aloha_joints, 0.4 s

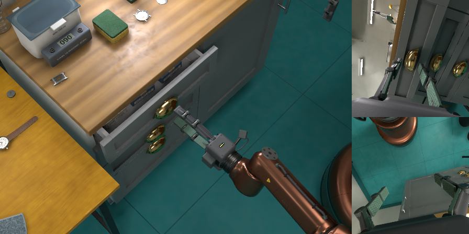R joints 119 43 -61 119 113 -98 106, 509 37 871, 0 0 -100, 0 100 0, 138. L joints -21 66 22 119 128 14 31, 634 584 728, 100 0 1, 1 0 -100, 55. Torso joints 124. Camera 218 1029 1858, 33 -34 -88, -71 -70 0
[-0.364, 1.157, 0.391, 2.074, 2.226, 0.247, 0.541, 0.40, 2.081, 0.751, -1.066, 2.073, 1.971, -1.702, 1.842, 1.00, 0.124]

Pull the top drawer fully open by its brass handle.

[-0.248, 1.239, 0.292, 2.004, 2.278, 0.286, 0.534, 0.11, 2.081, 0.751, -1.066, 2.072, 1.972, -1.702, 1.842, 1.00, 0.124]
